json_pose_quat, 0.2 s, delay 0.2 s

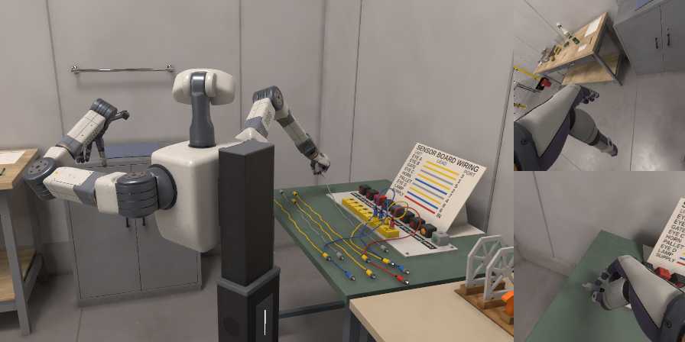R 160 -895 105, 30 -27 -91, -60 -80 4, 3, tips 16 34 124, 16 59 126, 7 45 63, -10 41 57, -22 40 52. L 601 -9 279, 0 0 -100, -100 0 0, 96, tips 15 12 123, 21 -106 124, 4 -106 125, -13 -107 122, -28 -104 102. Base. Camera -799 889 710, 57 -77 -29, -80 -59 0
{"right": {"position": [0.160, -0.895, 0.105], "rotation": [0.085, 0.929, -0.307, 0.189], "gripper": 0.003, "thumb": [0.016, 0.034, 0.124], "index": [0.016, 0.059, 0.126], "middle": [0.007, 0.045, 0.063], "ring": [-0.010, 0.041, 0.057], "little": [-0.022, 0.040, 0.052]}, "left": {"position": [0.601, -0.009, 0.279], "rotation": [0.001, 0.708, -0.707, 0.000], "gripper": 0.096, "thumb": [0.015, 0.012, 0.123], "index": [0.021, -0.106, 0.124], "middle": [0.004, -0.106, 0.125], "ring": [-0.013, -0.107, 0.122], "little": [-0.028, -0.104, 0.102]}, "base": [0.000, 0.000, 0.000]}

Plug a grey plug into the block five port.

{"right": {"position": [0.100, -0.829, 0.133], "rotation": [0.046, 0.957, -0.285, 0.039], "gripper": 0.000, "thumb": [0.018, 0.051, 0.118], "index": [0.019, 0.044, 0.119], "ring": [-0.010, 0.042, 0.056], "little": [-0.022, 0.041, 0.051]}}
